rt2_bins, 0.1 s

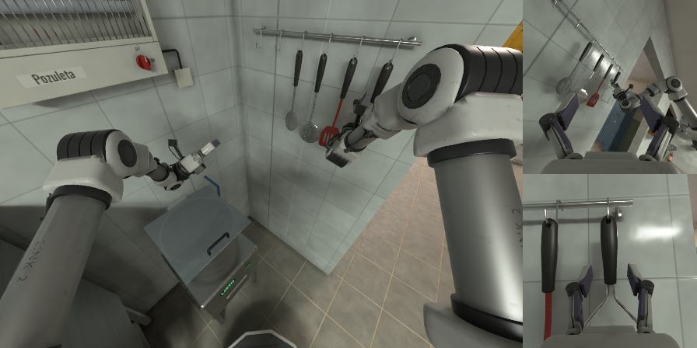R 695 -412 1415, 59 -60 54, -71 -71 0, 58. L 683 111 1281, 25 -81 52, -89 1 45, 96. Camera 141 -7 1628, 73 -6 -68, -8 -100 0

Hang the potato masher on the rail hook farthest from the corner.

0 128 128 128 128 128 128 102 128 128 128 128 128 128 0
